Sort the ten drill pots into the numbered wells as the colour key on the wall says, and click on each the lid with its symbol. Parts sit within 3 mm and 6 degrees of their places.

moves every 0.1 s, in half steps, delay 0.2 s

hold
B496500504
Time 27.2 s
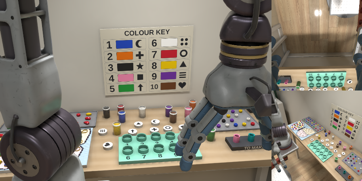C523 R535563335499600500400499494126t518426647i518574647m482574647r482426647e450470365

B489500512
B484500517
B487500513
hold
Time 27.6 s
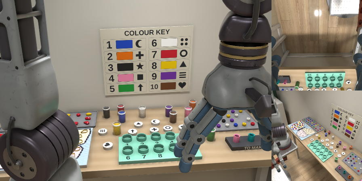C523 R534563334499600500400499492126t518426647i518574647m482574647r482426647e449470363

hold
hold
hold
hold
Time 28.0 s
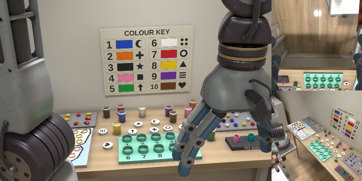C523 R534563332499600500400499491126t518426647i518574647m482574647r482426647e448470359

R500500517500476500500t500502500i500498500m500498500r500502500
R500500537500450500500t500506500i500494500m500494500r500506500
R498502563500426500500t500509500i500491500m500491500r500509500
R498504580500410500500t500510500i500490500m500490500r500510500
R496506591500402500500t500509500i500490500m500490500r500510500
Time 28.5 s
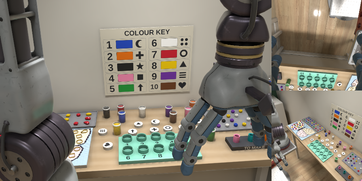C523 R534563335499600500402499480126t518427647i518572647m482572647r482428647e447470360

R495506592500400500500t500507500i500489500m500489500r500511500
R492510592500400500500t500506500i500489500m500489500r500511500
R492512592500400500500t500505500i500489500m500489500r500511500
R491514590500402500500t500506500i500489500m500489500r500511500
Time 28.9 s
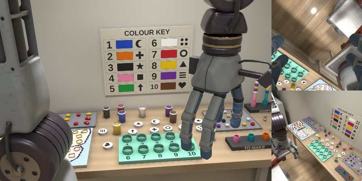C523 R533564354499600499441499419102t518441647i518558647m482558647r482442647e444470360

R488514590500402500500t500507500i500489500m500489500r500511500
R485516589501400502500t500508500i500489500m500489500r500511500
R485518589501400502500t500509500i500489500m500489500r500511500
R484520588501402502500t500509500i500488500m500488500r500512500
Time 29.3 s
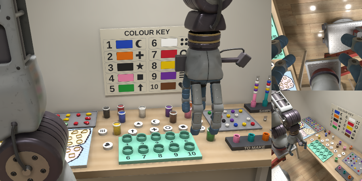C523 R531566373500600498508498400082t518448647i518545647m482545647r482455647e443470360

R481522587502402499500t500509500i500488500m500488500r500512500
R480524586502402499500t500508500i500488500m500488500r500512500
R477524585500400500500t500509500i500489500m500489500r500511500
R477526585501400502500t500510500i500494500m500494500r500506500
